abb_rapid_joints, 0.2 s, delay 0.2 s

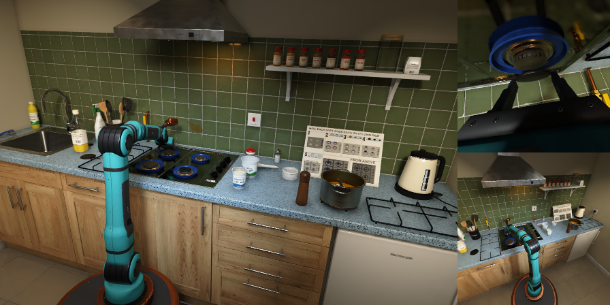R joints -31 1 107 0 22 0, 723 390 52, 66 39 -64, -51 86 0, 68. Base. Camera -532 -1004 720, 76 54 -36, 59 -81 3
MoveAbsJ [-30.5,1.3,106.6,-0.2,21.9,0.4], vmax, fine, tool0;
g_MoveTo 68.5;
Set_base [0.0,0.0,0.0];

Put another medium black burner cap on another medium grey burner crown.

MoveAbsJ [-30.5,1.7,108.7,-0.1,19.3,0.2], vmax, fine, tool0;
g_MoveTo 58.8;
Set_base [0.0,0.1,0.0];
